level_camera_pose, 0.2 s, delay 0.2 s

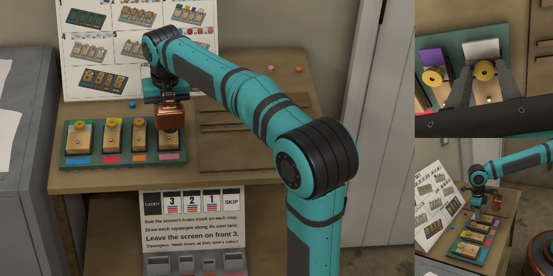R -107 1160 1294, 0 100 0, 99 0 15, 34. Camera 1211, 0 69 73, 100 1 0
R473790574500600500599500515034

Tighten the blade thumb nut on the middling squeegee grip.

R473790574500600500599500515000
